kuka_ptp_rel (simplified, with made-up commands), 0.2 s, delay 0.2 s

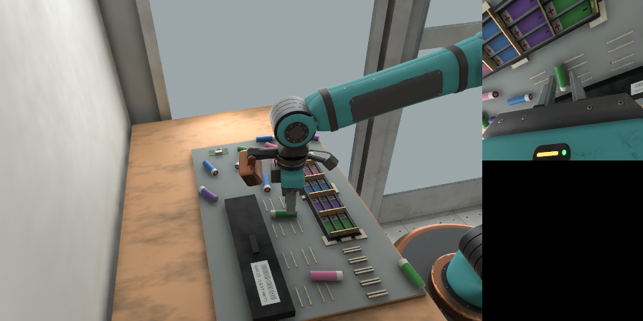R joints 27 1 104 0 75 6, 595 -266 59, 0 1 -100, 54 84 1, 27. Camera 993 234 648, -39 -71 -58, -86 51 -6

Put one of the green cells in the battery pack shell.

PTP_REL {A1 0.08, A2 0.09, A3 0.11, A4 0.22, A5 -0.17, A6 -0.07}
